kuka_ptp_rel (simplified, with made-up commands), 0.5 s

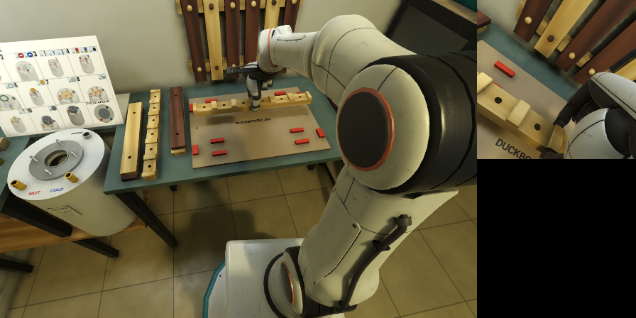R joints -6 5 110 -8 34 -11, 637 79 84, -3 -2 -100, 99 13 -3, 18, tips 21 40 176, 21 95 177, 9 64 89, -15 61 79, -31 60 72. Torso joints 367. Camera 13 154 604, 58 -2 -81, -3 -100 0

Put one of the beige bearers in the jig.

PTP_REL {A1 -0.66, A2 19.06, A3 -24.38, A4 -6.45, A5 16.61, A6 -3.76}
GRIP(3.3)
